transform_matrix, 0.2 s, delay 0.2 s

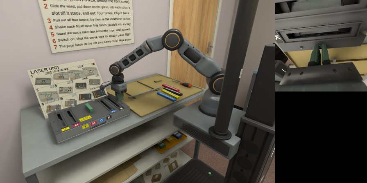R 476 345 72, 0 0 -100, 100 7 0, 8. Base. Camera -294 763 495, 74 -54 -40, -60 -80 -4
matrix: -0.070 0.998 0.002 0.476 0.998 0.070 -0.002 0.345 -0.002 0.002 -1.000 0.072; gripper: 0.008
base: 0.000 0.000 0.000

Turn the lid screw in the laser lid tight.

matrix: 0.772 0.636 -0.002 0.465 0.636 -0.772 -0.005 0.351 -0.004 0.003 -1.000 0.072; gripper: 0.000
